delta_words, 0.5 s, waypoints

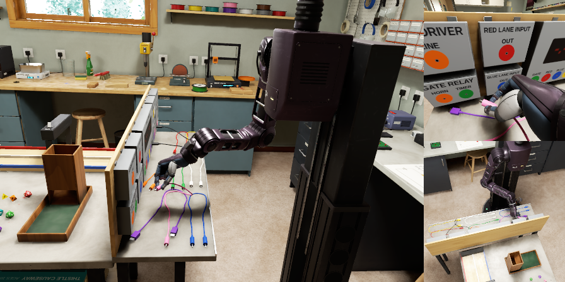R -131 501 844, -26 78 -57, -87 7 48, 1, tips 16 30 104, 14 50 105, 6 38 53, -8 34 48, -18 34 44. Base. Camera 611, 2 38 93, 100 -6 0

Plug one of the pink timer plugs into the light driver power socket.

R left 10 up 7 away 131 tipnear 2 cw 11 tipright 3 close 1t501509497i501490497m500500500r499501499l500500500 B500500500
